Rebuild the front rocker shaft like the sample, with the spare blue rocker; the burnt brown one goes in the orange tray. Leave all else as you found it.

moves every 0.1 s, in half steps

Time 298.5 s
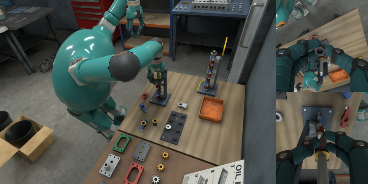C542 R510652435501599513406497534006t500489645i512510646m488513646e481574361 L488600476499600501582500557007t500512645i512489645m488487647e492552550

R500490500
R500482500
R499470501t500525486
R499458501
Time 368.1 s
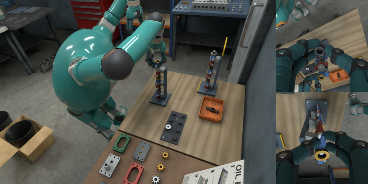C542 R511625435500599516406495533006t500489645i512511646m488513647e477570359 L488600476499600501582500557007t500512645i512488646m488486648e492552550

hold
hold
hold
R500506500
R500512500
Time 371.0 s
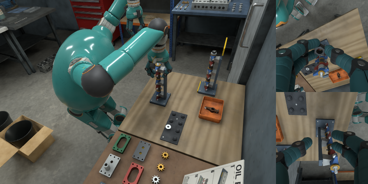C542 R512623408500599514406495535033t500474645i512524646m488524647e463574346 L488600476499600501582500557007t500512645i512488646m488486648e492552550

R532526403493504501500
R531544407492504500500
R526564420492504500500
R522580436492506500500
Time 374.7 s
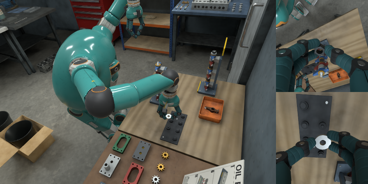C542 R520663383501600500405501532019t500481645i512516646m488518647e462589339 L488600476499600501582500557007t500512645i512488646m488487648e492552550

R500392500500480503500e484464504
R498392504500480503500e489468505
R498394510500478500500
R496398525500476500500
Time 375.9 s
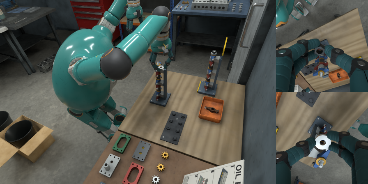C542 R516619423500600499402500478019t500481645i512516646m488518647e476569359 L488600476499600501582500557007t500512645i512488646m488487648e492552550

R490502600500482500500
R491502583503484500500e534484556
R493502562503488500500
R495500535500494500500
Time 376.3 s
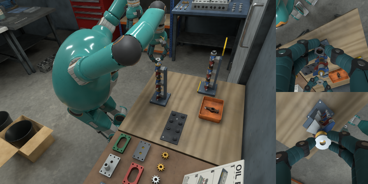C542 R514619440500600500405500468019t500481645i512516646m488518647e484566371 L488599476500600501582500557007t500512645i512488646m488487648e492552550

R498500513500498500500
R500500503
hold
hold
R500506500
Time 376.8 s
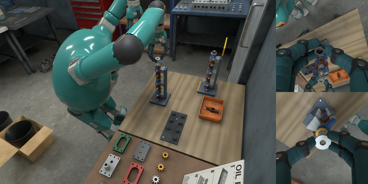C542 R514619441500600500405500468019t500481645i512516646m488518647e485566372 L488600476499600501582500557007t500512645i512488646m488487648e492552550

R500514500499500501500
R503518500
R503516500
R500512500499500499500
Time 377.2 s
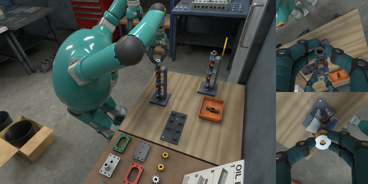C542 R514623441499600499405499468019t500481645i512516646m488518647e486567373 L488600476499600501582500557007t500512645i512488646m488487648e492552550

R500512500
R500508500
hold
hold
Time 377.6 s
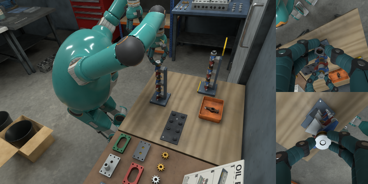C542 R514624441500600499405499468019t500481645i512516646m488518647e486568373 L488600476499600501582500557007t500512645i512488646m488487648e492552550

R500506500
R500510500
R500512500
R500512500
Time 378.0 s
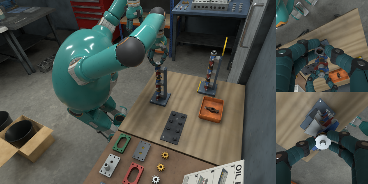C542 R514626441500600499405499468019t500481645i512516646m488518647e487568372 L488600476499600501582500557007t500512645i512488646m488487648e492552550

hold
R500502500
hold
hold
Rt500504499i500498499m500495499
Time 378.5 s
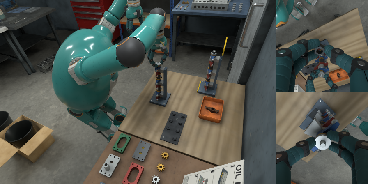C542 R514627441500600499405499468019t500481645i512516646m488518647e487569372 L488600476499600501582500557007t500512645i512488646m488487648e492552550

R500500500t500499500i500499500m500499500
Rt500498500i500502500m500501500
Rt500498500i500503500m500503500
Rt500497500i500505500m500504500
Rt500495500i500506500m500506500
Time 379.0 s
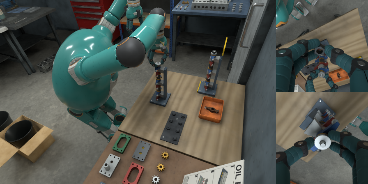C542 R514627441500600499405499468025t500478645i512519646m488521647e487569372 L488600476499600501582500557007t500512645i512488646m488487648e492552550

Rt500496500
R500496500i500504500 L501500499
R500480500i500502501m500501500 L510504488500496500500i500504498m500506497
R497462497 L519510474500492500500
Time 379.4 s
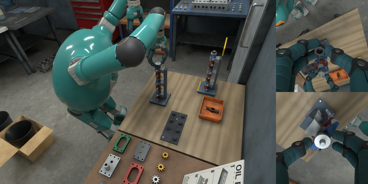C542 R514625441500600499405499468033t500474645i512524646m488525647e487568372 L489600475499600500582500558007t500512645i512488646m488487647e493552549

R491450481500508500500 L531518457500490500500
R481444466500520500500 L543522443500486500500
R468450443500532500500 L550524433500482500500
R455460424500542500500e434484439 L554528429499482499500
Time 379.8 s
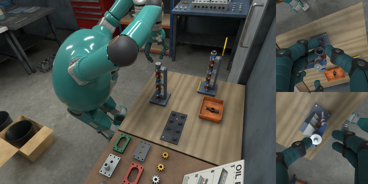C542 R510614433500600499402500481033t500474645i512525647m488525647e480564367 L498604464499600501575501566007t500512645i512488646m488487647e497553537

R450464418501548501500 L556528428500482497500t500492497i500505498m500507498
R450464418501548501500 L553528428500482497500t500491496i500506498
R453466418500546500500 L548534435499482499500i500507498m500508498
R453468418500546500500 L541540447499484499500t500491496m500509497
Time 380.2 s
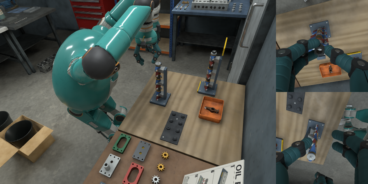C542 R499606415500600500402500518033t500474645i512525647m488525647e463564352 L510611448499600501565500576007t500511645i512488646m488487647e502557522

R454468422499544501500 L529536464499486499500
R458470430499540501500 L519530476499490499500t500493497i500506498m500508497
R466476447500532500500 L509516489t500494498i500505498m500506498
R478482463500522500500
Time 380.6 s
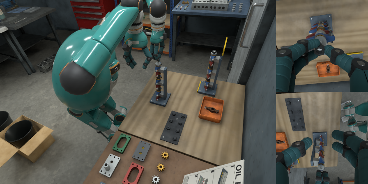C542 R490600400500600501411500546033t500474645i512525647m488525647e450568343 L514617442500600500560500580007t500511645i512488646m488487647e504560516

R489490480499510501500
hold
hold
R500502500500500500500 L500500500
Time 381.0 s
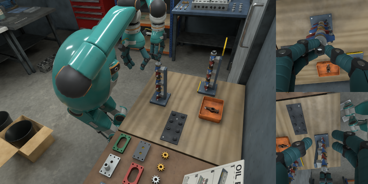C542 R488599397500600500414500550033t500474645i512525647m488525647e448569342 L514617442500600500560500580007t500512645i512488646m488487647e503560516

hold
R500500500 L500502500
L499510501
L497520500
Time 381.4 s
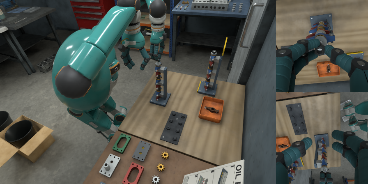C542 R488599397500600500414500550033t500474645i512525647m488525647e448569342 L514618442500600500560500580007t500512645i512488646m488487647e504560516

L499518499
L500514500
L500512500
L500510500
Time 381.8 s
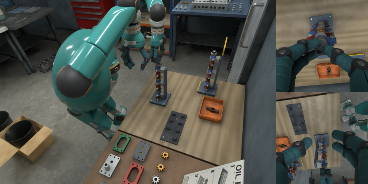C542 R488599397500600500414500550033t500474645i512525647m488525647e448569342 L514622442500600500560500580007t500512645i512489646m488487647e505562516

hold
hold
L500502500501548501500t500491496i500506498m500507497
L501502499500596500500t500490495m500508497
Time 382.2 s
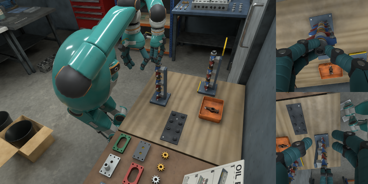C542 R488599397500600500414500550033t500474645i512525647m488525647e448569342 L514622442500600500571500571007t500512645i512489646m488487647e505563516

L500502497500614500500e516526499
L500502497500616500500
L499502499500616500500
L499502499499616501500
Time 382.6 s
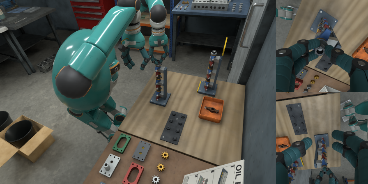C542 R488599397500600500414500550033t500474645i512525647m488525647e448569342 L514622442500600501600500492006t500512645i512489646m488488647e509569516

L499502499500616500500
L497502497500616500500e510522496
L497502497500614500500
L497502500497614500500
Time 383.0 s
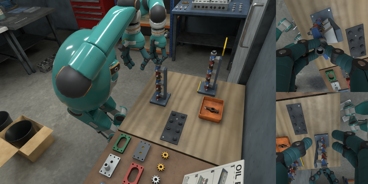C542 R488599397500600500414500550033t500474645i512525647m488525647e448569342 L514622441500600501558500419006t500512645i512489646m488488647e512574514

L497502500497616500500
L497502500500616500500
L497502500500616500500
L497502500500614500500e506516500
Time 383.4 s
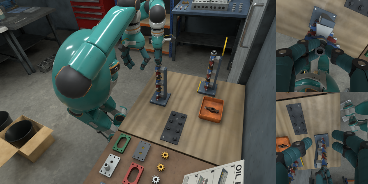C542 R488599397500600500414500550033t500474645i512525647m488525647e448569342 L514622441500600500475500403006t500512645i512489646m488488647e514580514

L496502501499614499500
L497502503497616500500e500498506
L497502503499616501500
L499502501500614500500e501506499
